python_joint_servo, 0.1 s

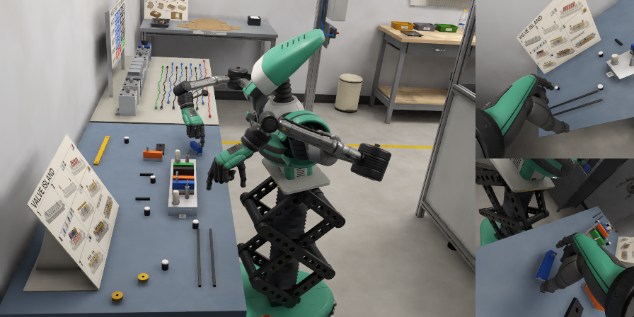R joints 87 89 -76 124 127 -81 -75, 331 -254 61, -1 0 -100, -30 95 0, 62, tips 15 -6 124, 15 100 125, 6 43 74, -10 40 66, -21 39 60. L joints 79 114 -43 123 103 -73 16, 380 423 222, 0 0 -100, -100 -1 0, 59, tips 15 3 125, 15 -97 125, 6 -44 74, -10 -40 66, -21 -39 59. Torso joints 212. Base. Camera 713 1592 897, -27 -86 -44, -96 26 7
right.servo_j([1.519, 1.550, -1.328, 2.159, 2.210, -1.416, -1.306])
right.gripper.move(0.062)
right.move_thumb(0.015, -0.006, 0.124)
right.move_index(0.015, 0.100, 0.125)
right.move_middle(0.006, 0.043, 0.074)
right.move_ring(-0.010, 0.040, 0.066)
right.move_little(-0.021, 0.039, 0.060)
left.servo_j([1.374, 1.985, -0.748, 2.140, 1.793, -1.271, 0.284])
left.gripper.move(0.059)
left.move_thumb(0.015, 0.003, 0.125)
left.move_index(0.015, -0.097, 0.125)
left.move_middle(0.006, -0.044, 0.074)
left.move_ring(-0.010, -0.040, 0.066)
left.move_little(-0.021, -0.039, 0.059)
torso.move(0.212)
base.move(0.000, 0.000, 0.000)

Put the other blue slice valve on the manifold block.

right.servo_j([1.493, 1.552, -1.345, 2.161, 2.188, -1.386, -1.328])
right.move_ring(-0.010, 0.040, 0.065)
left.move_index(0.015, -0.098, 0.126)
left.move_ring(-0.010, -0.040, 0.065)
